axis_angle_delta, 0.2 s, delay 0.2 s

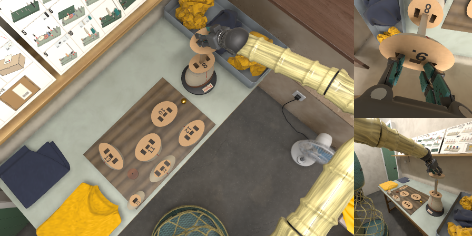R 894 -458 433, 66 12 -74, -18 98 0, 47. Base. Camera 375 -90 1452, 24 -11 -97, -43 -90 -1

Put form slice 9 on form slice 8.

position: 0.0 0.1 -0.9; rotation: 0.33 0.04 0.94 0.1; gripper: 3.7
base: 0.0 0.0 0.0
